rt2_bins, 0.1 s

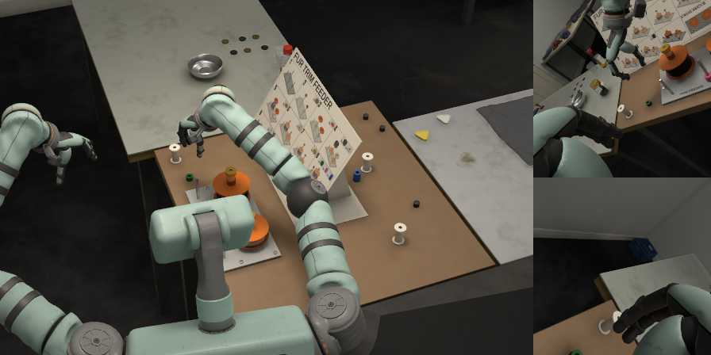R 754 -20 147, 0 0 -100, 86 51 0, 40, tips 13 13 105, 17 66 105, 3 66 106. L 609 244 253, 0 0 -100, -71 71 0, 81, tips 13 11 103, 18 -89 104, 4 -89 106. Base. Camera -737 77 1428, 72 -14 -68, -18 -98 0

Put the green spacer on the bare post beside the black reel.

0 128 128 128 128 128 128 127 128 128 128 128 128 128 128 128 128 128 128 128 128 128 128 0 128 128 128 128 128 128 128 128 128 127 127 130
